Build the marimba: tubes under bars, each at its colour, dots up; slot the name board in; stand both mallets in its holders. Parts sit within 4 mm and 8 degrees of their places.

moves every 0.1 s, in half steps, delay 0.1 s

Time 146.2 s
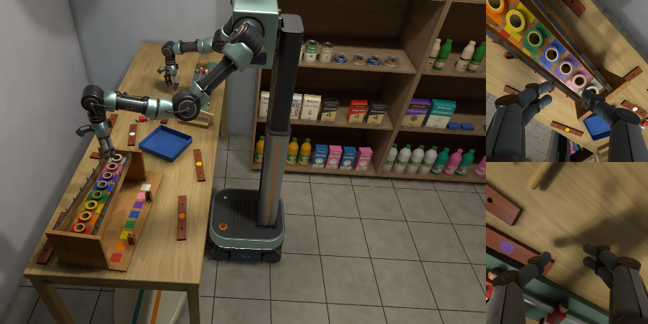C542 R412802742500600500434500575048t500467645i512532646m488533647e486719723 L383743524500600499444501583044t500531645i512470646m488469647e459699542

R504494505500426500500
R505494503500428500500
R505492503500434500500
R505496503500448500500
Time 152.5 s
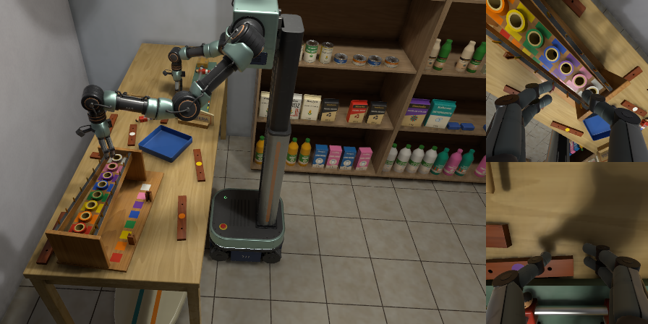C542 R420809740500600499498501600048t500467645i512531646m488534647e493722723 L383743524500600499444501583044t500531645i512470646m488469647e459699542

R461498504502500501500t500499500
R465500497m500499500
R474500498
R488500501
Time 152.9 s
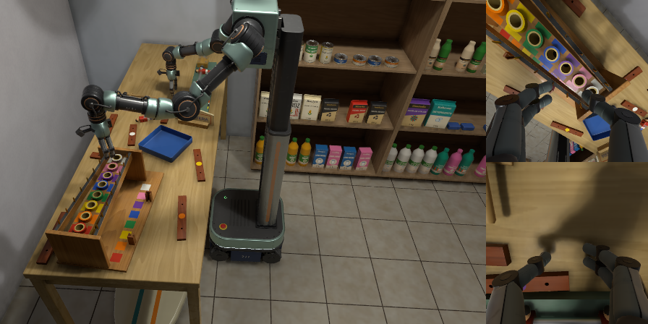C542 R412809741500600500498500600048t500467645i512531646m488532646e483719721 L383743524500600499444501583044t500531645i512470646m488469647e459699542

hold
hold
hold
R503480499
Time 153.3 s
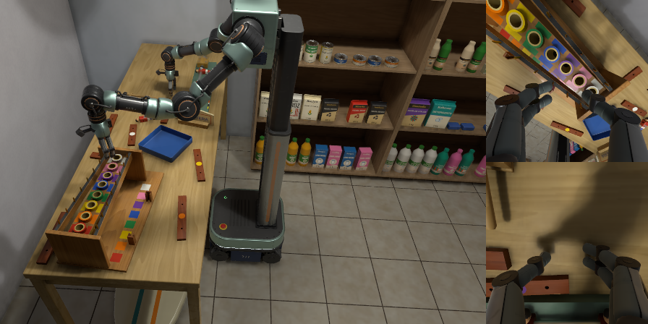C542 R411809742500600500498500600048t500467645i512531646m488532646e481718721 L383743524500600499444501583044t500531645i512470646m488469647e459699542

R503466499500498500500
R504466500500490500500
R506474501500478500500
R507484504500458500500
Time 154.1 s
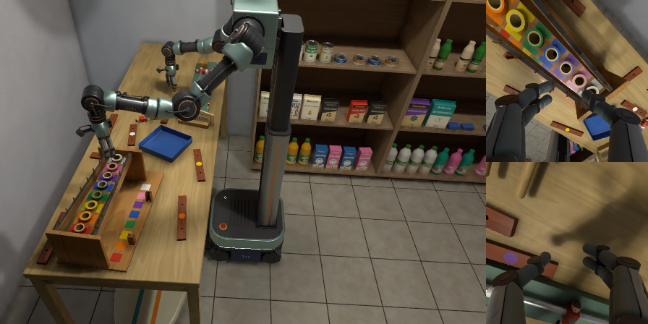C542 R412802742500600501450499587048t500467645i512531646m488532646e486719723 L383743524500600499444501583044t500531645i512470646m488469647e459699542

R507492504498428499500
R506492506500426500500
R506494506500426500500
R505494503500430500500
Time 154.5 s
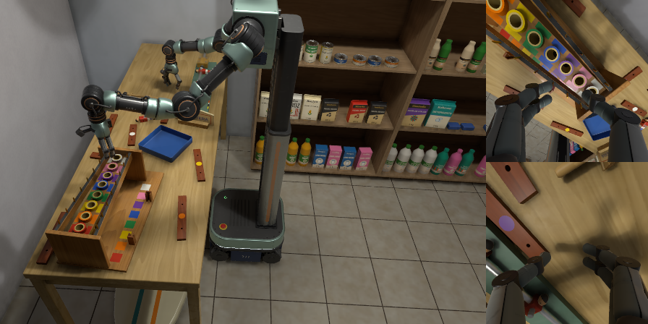C542 R412801743500600500416500554048t500467645i512531646m488532646e487719724 L383743524500600499444501583044t500531645i512470646m488469647e459699542

R505494503500434500500
R504498502499444502500
R501502503499462502500
R502512501500478500500
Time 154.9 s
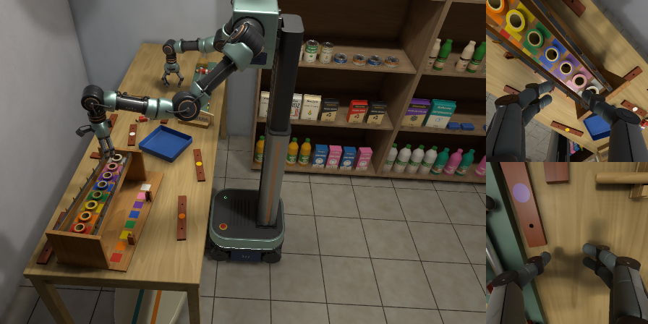C542 R413800744500600500400500505048t500467645i512531646m488532646e488719725 L383743524500600499444501583044t500531645i512470646m488469647e459699542

R502518501
R502514501500498500500
R503504499
hold
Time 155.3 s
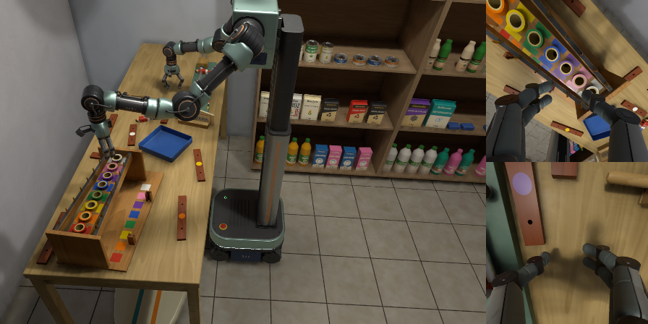C542 R413804744500600500400500498048t500467645i512531646m488532646e486719724 L383743524500600499444501583044t500531645i512470646m488469647e459699542

hold
hold
R504494493500512500500
R508492486500526500500
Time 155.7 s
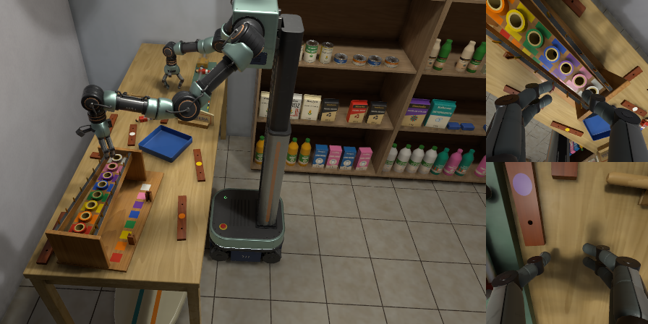C542 R413803744500600500400500499048t500467645i512531646m488532646e486719724 L383743524500600499444501583044t500531645i512470646m488469647e459699542

R515490472501544498500
R521490461501558498500
R523492456500568500500
R524492454500572500500
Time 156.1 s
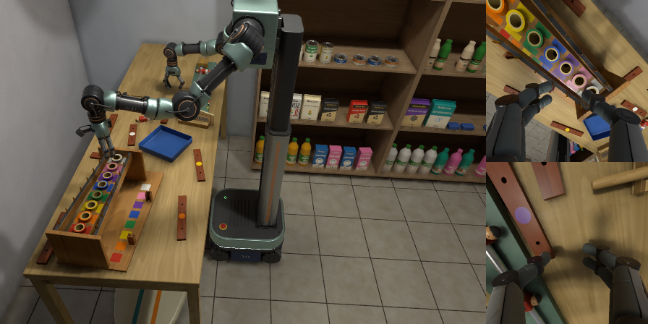C542 R416802737501600500406501535048t500467645i512531646m488532646e490721722 L383743524500600499444501583044t500531645i512470646m488469647e459699542

R524492454500574500500
R522494455500572500500
R524494454500574500500
R523494456502574501500
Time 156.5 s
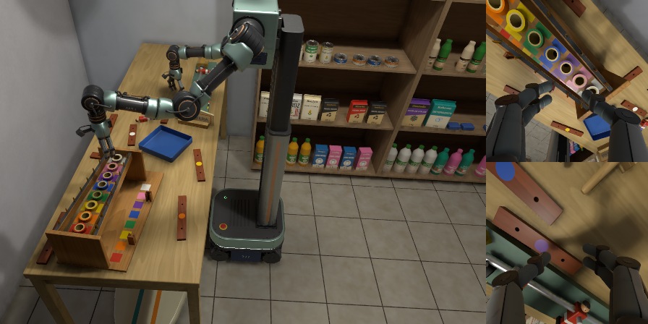C542 R421801727501600500438500579048t500467645i512532646m488532646e497725718 L383743524500600499444501583044t500531645i512470646m488469647e459699542

R523494458500570500500
R521494461500566500500
R519498469499554502500
R514504478499540502500
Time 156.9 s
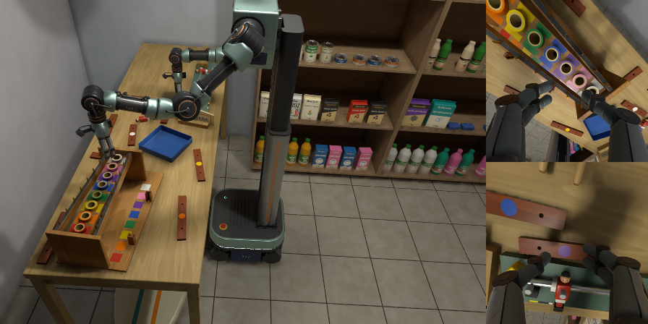C542 R425800718500600500485500599048t500467645i512531646m488532646e503728713 L383743524500600499444501583044t500531645i512470646m488469647e459699542

R508514489500522500500
R502520496
R500514500
hold
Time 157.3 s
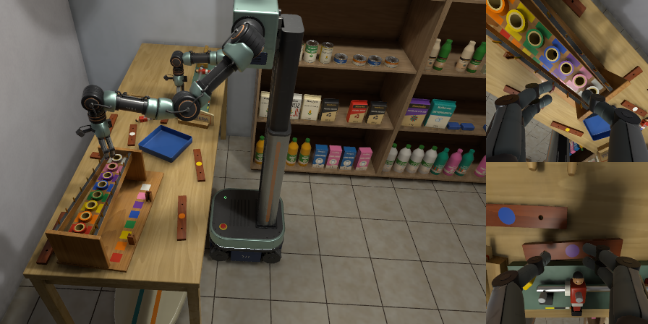C542 R426802716500600500499500600048t500467645i512532646m488532646e505728710 L383743524500600499444501583044t500531645i512470646m488469647e459699542

hold
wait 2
R502514501
R503528499
R503526499
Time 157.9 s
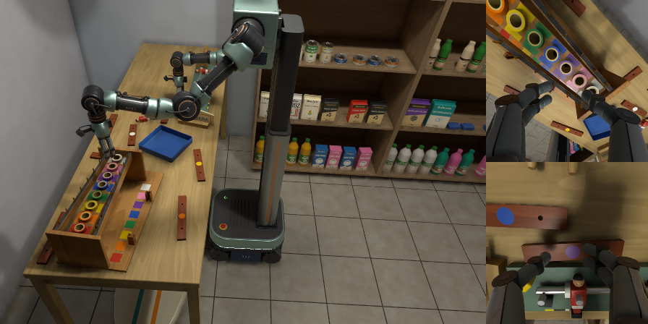C542 R426804716500600500498500600048t500467645i512532646m488532646e504728710 L383743524500600499444501583044t500531645i512470646m488469647e459699542

R502518501
R502510501
hold
Rt500500501i500501501
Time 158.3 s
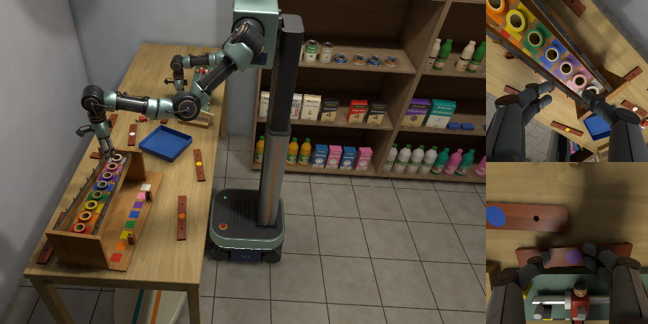C542 R426808715500600500498500600048t500467645i512531646m488532646e503728709 L383743524500600499444501583044t500531645i512470646m488469647e459699542

hold
R503504504
R501504514
R499504527m500500501
R497502539t500501500
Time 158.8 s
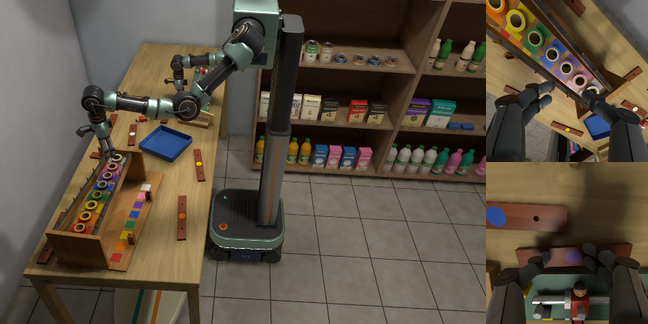C542 R426808716500600500498500600048t500466646i512531646m488532646e503728710 L383743524500600499444501583044t500531645i512470646m488469647e459699542

R496502546500502500500
R496502550t500502499i500502500
R497502553500500500500t500502499m500503500
R495502552m500504501
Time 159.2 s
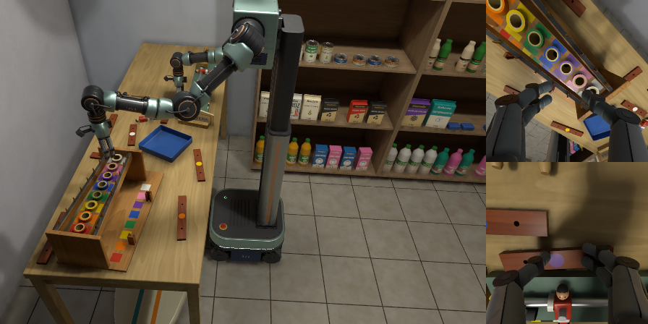C542 R425808724500600500499500600047t500466646i512532647m488529646e501727715 L383743524500600499444501583044t500531645i512470646m488469647e459699542

R493502551m500506501
R491502552i500499500m500507501
R489502551m500508501
R482502542m500509502
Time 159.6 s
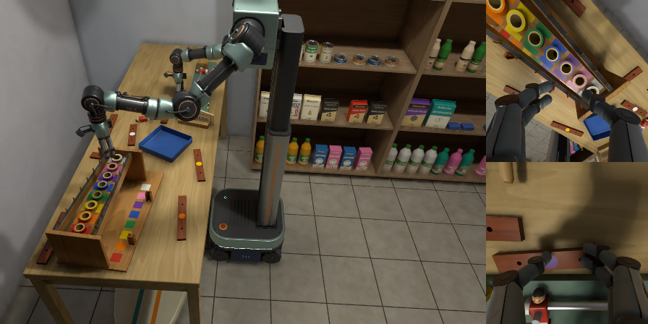C542 R423808735500600500499500600046t500468645i512533647m488528646e497724721 L383743524500600499444501583044t500531645i512470646m488469647e459699542

R474502532t500500501
R466502518t500499501m500508502
R461502509
R463502501
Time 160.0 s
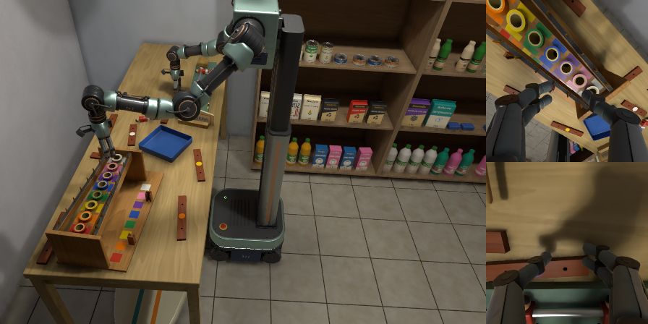C542 R417808741500600500499500600047t500467646i512532647m488532646e489721723 L383743524500600499444501583044t500531645i512470646m488469647e459699542

R473498499m500498500
R488496501m500495499
hold
hold
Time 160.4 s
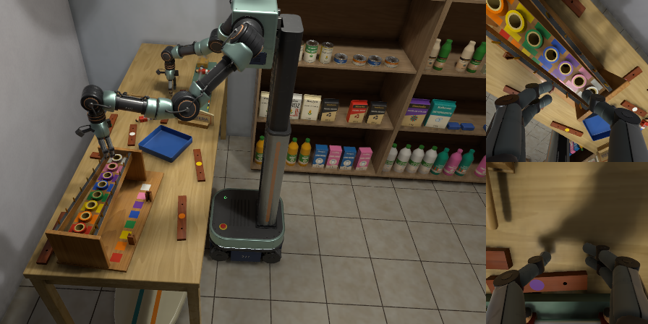C542 R411809741500600500499500600050t500467646i512532647m488535648e481718721 L382743525500600499444501583044t500531645i512470646m488469647e459699542

hold
R502482501
R502466501500498500500m500499500
R504466500500490500500
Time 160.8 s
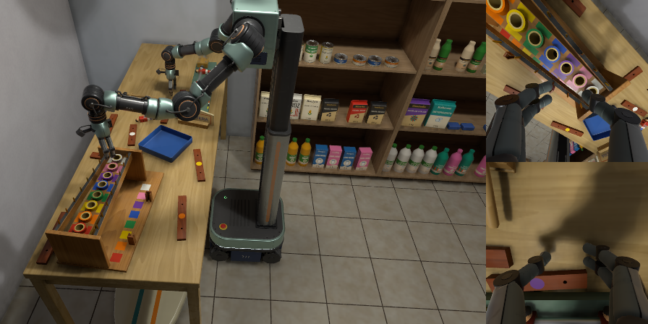C542 R411807741500600500499500600049t500467646i512532647m488533647e482718721 L383743524500600499444501583044t500531645i512470646m488469647e459699542

R506474501500476500500
R506484501500458500500
R504492502500442500500
R504496505500434500500
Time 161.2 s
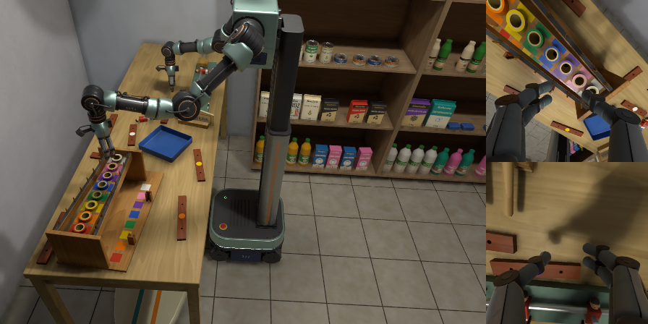C542 R412802742500600500480500598048t500467646i512532647m488532647e486719723 L383743524500600499444501583044t500531645i512470646m488469647e459699542

R504494505500428500500
R504494505500426500500
R505494503500426500500
R507494504500424500500
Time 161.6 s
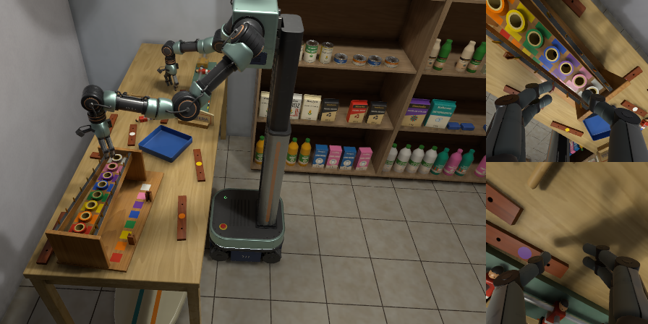C542 R412801743500600500434500575048t500467646i512532647m488532647e486719724 L383743524500600499444501583044t500531645i512470646m488469647e459699542

R506494506500428500500
R504494505500430500500
R504494502500434500500
R504498502500446500500
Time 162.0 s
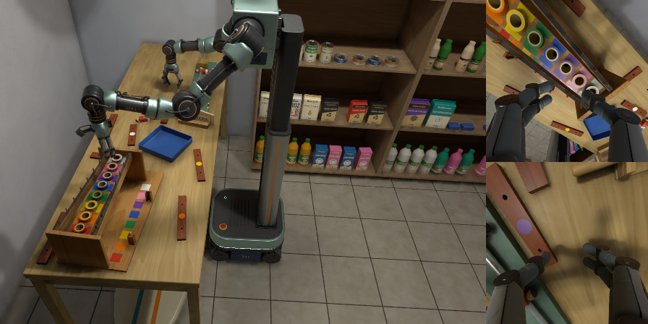C542 R413800743500600500405500530048t500467646i512532647m488532647e487719725 L383743524500600499444501583044t500531645i512470646m488469647e459699542

R503502504500460500500
R501512503500476500500
R500520500
R501514498
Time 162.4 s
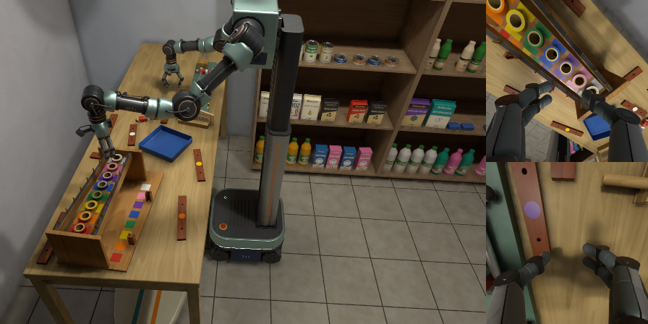C542 R413802744500600500400500499048t500467646i512532647m488532647e487719725 L383743524500600499444501583044t500531645i512470646m488469647e459699542

hold
hold
R504498502
hold
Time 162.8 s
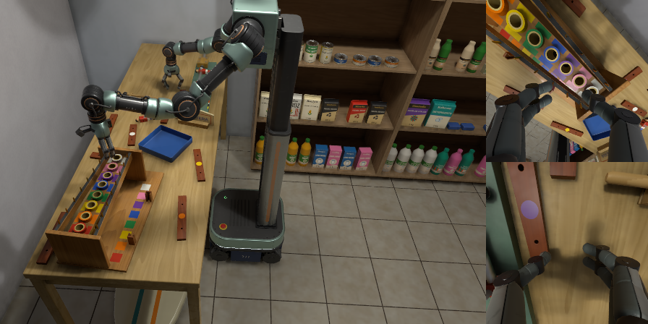C542 R413804744500600500400500499048t500467646i512532647m488532647e486719724 L383743524500600499444501583044t500531645i512470646m488469647e459699542

hold
hold
R505496496500510500500
R508492489500524500500
R515490481500544500500
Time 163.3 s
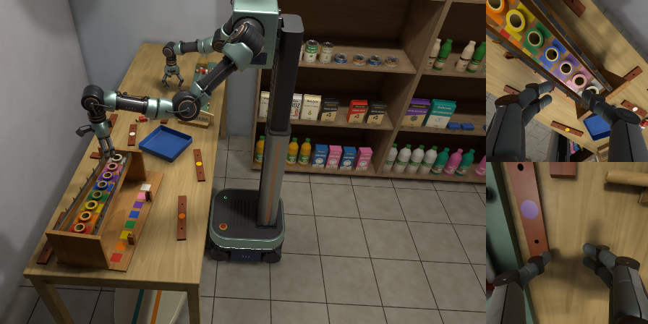C542 R413804744500600500400500501048t500467646i512532647m488532647e486719724 L383743524500600499444501583044t500531645i512470646m488469647e459699542

R519490474500558500500
R521490468500568500500
R522492467498572499500
R521492468498572499500
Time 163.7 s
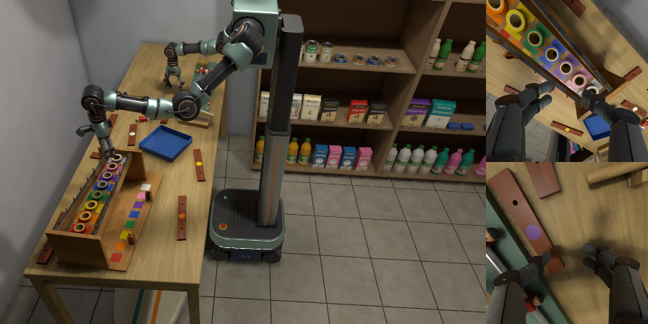C542 R416802738500600500409500541048t500467646i512532647m488532647e492722723 L383743524500600499444501583044t500531645i512470646m488469647e459699542

R522492467500574500500
R521494468500574500500
R523494469500574500500
R522492471500570500500
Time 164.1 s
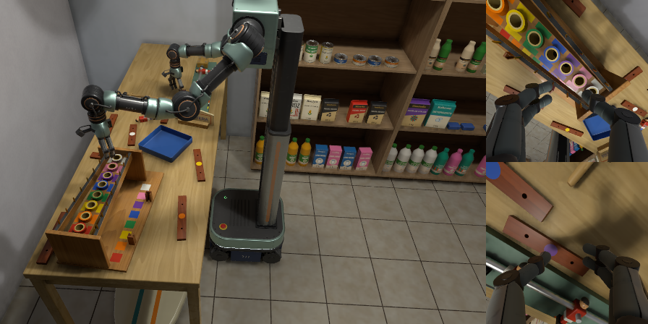C542 R420801731500600500443500582048t500467646i512532647m488532647e498724720 L383743524500600499444501583044t500531645i512470646m488469647e459699542

R520492472500564500500
R517498477500554500500
R510504485500538500500
R507514490500522500500
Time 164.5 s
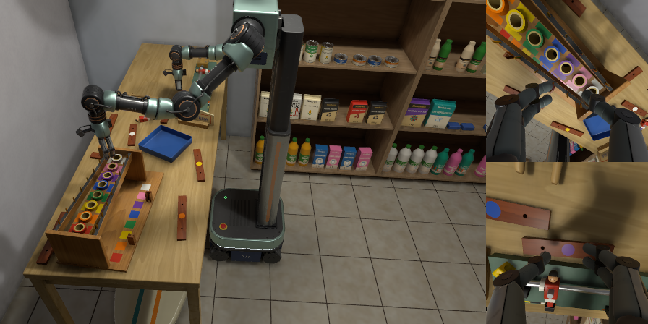C542 R424800725500600500487500599048t500467646i512532647m488532647e502726718 L383743524500600499444501583044t500531645i512470646m488469647e459699542

R503520495
R503514499
hold
hold
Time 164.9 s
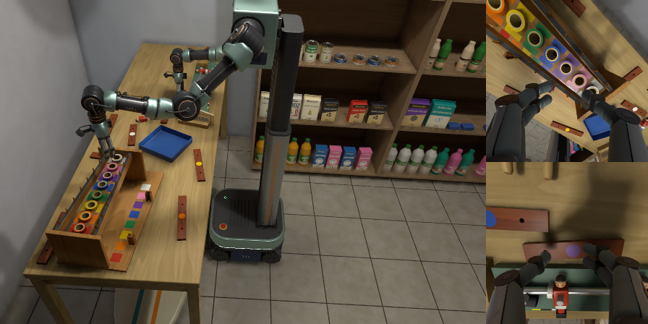C542 R425803724500600500497500600048t500467646i512532647m488532647e502727716 L383743524500600499444501583044t500531645i512470646m488469647e459699542

hold
hold
R500514500
R500528500501502503500
R500528500
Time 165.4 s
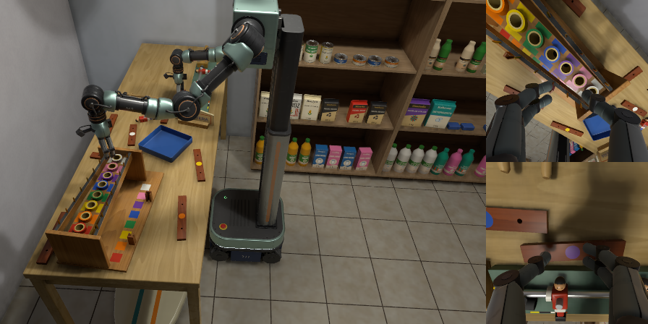C542 R425805724500600500497500600048t500467646i512532647m488532647e502727716 L383743524500600499444501583044t500531645i512470646m488469647e459699542

R502520501500500500500
R502510501
R503506499t500501499
hold
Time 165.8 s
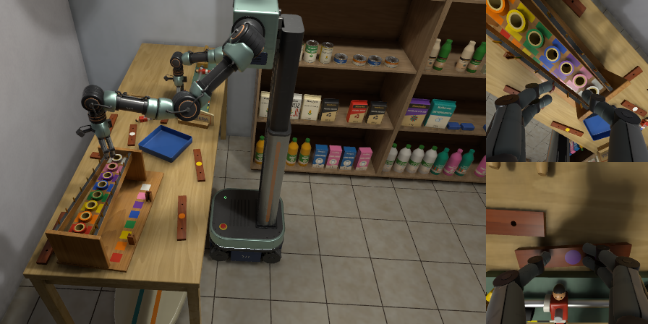C542 R425808724499600500497500600048t500466646i512532647m488532647e501727715 L383743524500600499444501583044t500531645i512470646m488469647e459699542

hold
R502504501i500501500
R500504513
R497502528
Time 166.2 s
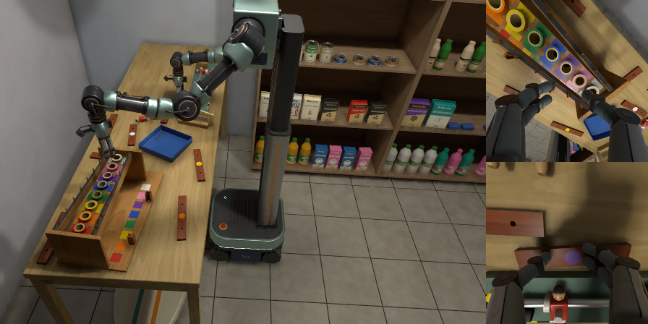C542 R424808724500600501497499600047t500467645i512531646m488531646e501727715 L383743524500600499444501583044t500531645i512470646m488469647e459699542

R494502542
R491502552m500503501
R488502552m500504501
R484502551m500505501
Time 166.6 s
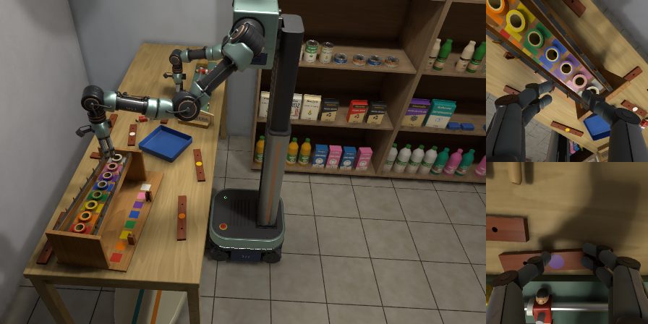C542 R422808733500600500497500600046t500467645i512532646m488529646e498725719 L383743524500600499444501583044t500531645i512470646m488469647e459699542

R478502541t500500501m500506501
R470502531m500507501
R462502516
R459502505m500507502
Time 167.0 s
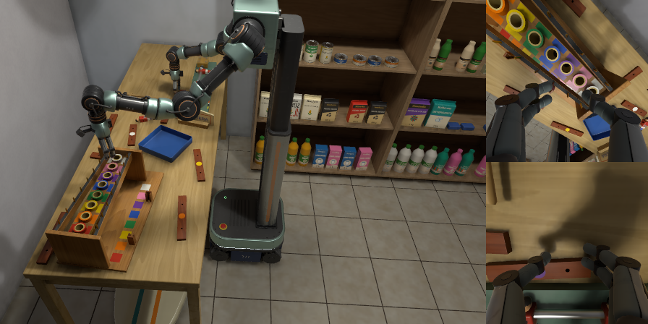C542 R416809741500600500497500600048t500467646i512532646m488532646e490721722 L383743524500600499444501583044t500531645i512470646m488469647e459699542

R466498500m500500501
R475496500m500498500
Rm500497499
hold
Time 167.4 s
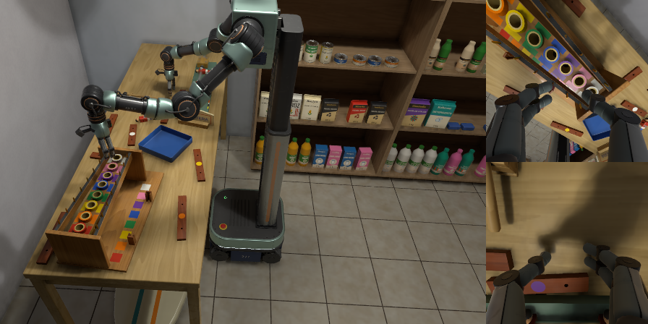C542 R410809741500600500497500600049t500467646i512532646m488534647e480717720 L382743524500600499444501583044t500531645i512470646m488469647e459699542

hold
R502498501m500499500
hold
R500496500
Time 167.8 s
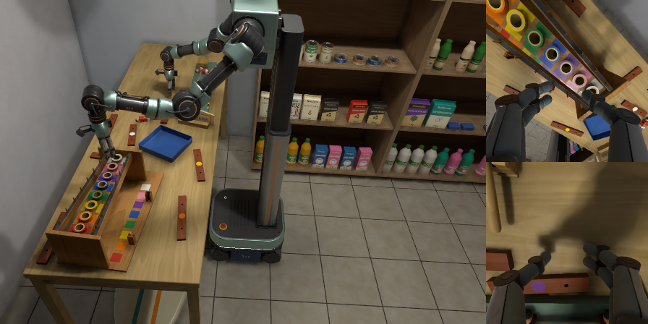C542 R409809741500600500497500600048t500467646i512532646m488532647e479717720 L383743524500600499444501583044t500531645i512470646m488469647e459699542

R503482499
R503468499500498500500
R506468501500490500500
R506474501500478500500
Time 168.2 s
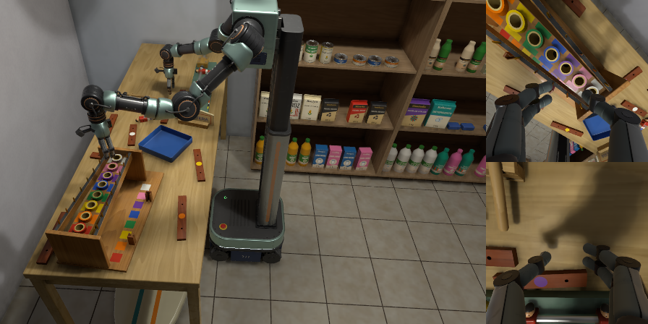C542 R409805741500600500496500600048t500467646i512532646m488532647e481718721 L383743524500600499444501583044t500531645i512470646m488469647e459699542

R505484503500458500500
R503492504500442500500
R505494503500432500500
R505494503500430500500
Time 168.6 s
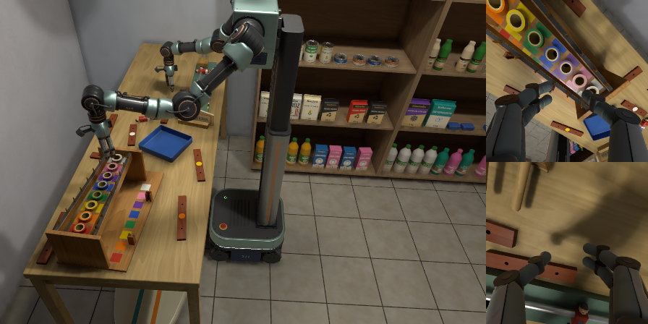C542 R410802741500600500462500592048t500467646i512532646m488532647e484719722 L383743524500600499444501583044t500531645i512470646m488469647e459699542

R507492504500426500500
R507492504500424500500
R504494505500426500500
R504496505500428500500
